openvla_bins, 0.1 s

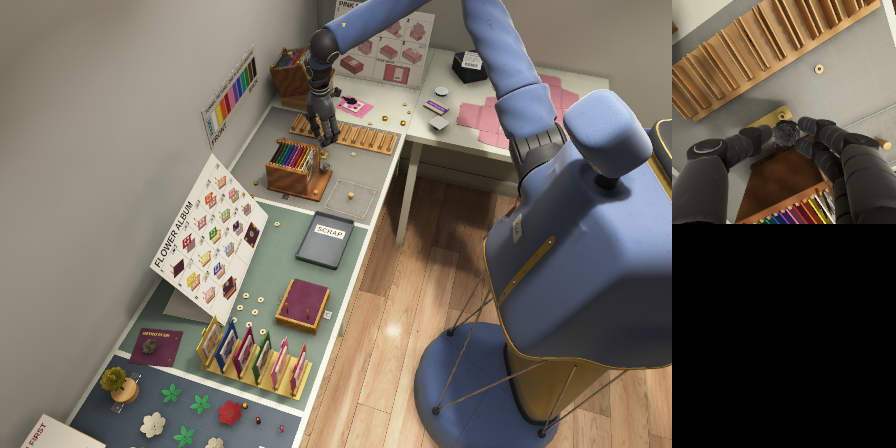R -49 -299 1649, 1 64 77, 62 60 -51, 30, tips 0 -26 176, 15 27 178, -15 26 178. Base. Camera 1204, 1 -62 -78

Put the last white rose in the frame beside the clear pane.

130 128 114 129 138 139 26 128 128 128 128 128 128 128 128 128 128 128 128
